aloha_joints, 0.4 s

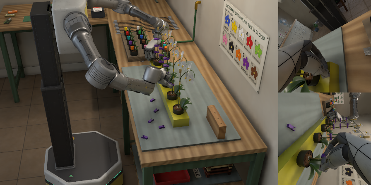R joints 23 84 -60 113 -24 8 29, 543 -310 150, 71 7 -70, -5 100 5, 0, tips 18 43 122, 18 66 124, 7 49 67, -12 47 59. L joints 51 48 -62 100 105 -78 -101, 527 148 64, 11 -17 -98, 87 50 1, 0, tips 19 -46 120, 20 -55 121, 7 -49 67, -11 -47 60. Torso joints 813. Base. Camera 133 -1901 1163, 12 83 -54, 99 -16 -2
[0.898, 0.833, -1.079, 1.738, 1.838, -1.362, -1.768, 0.00, 0.019, -0.046, 0.120, 0.020, -0.055, 0.121, 0.007, -0.049, 0.067, -0.011, -0.047, 0.060, 0.402, 1.459, -1.053, 1.981, -0.413, 0.148, 0.509, 0.00, 0.018, 0.043, 0.122, 0.018, 0.066, 0.124, 0.007, 0.049, 0.067, -0.012, 0.047, 0.059, 0.813, 0.000, 0.000, 0.000]

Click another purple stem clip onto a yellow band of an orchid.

[0.890, 0.822, -1.085, 1.716, 1.832, -1.358, -1.785, 0.00, 0.022, -0.073, 0.107, 0.025, -0.032, 0.106, 0.007, -0.048, 0.068, -0.011, -0.047, 0.060, 0.473, 1.435, -1.105, 1.932, -0.414, 0.163, 0.529, 0.00, 0.021, 0.058, 0.115, 0.021, 0.051, 0.117, 0.007, 0.049, 0.067, -0.012, 0.047, 0.060, 0.812, 0.000, 0.000, -0.001]
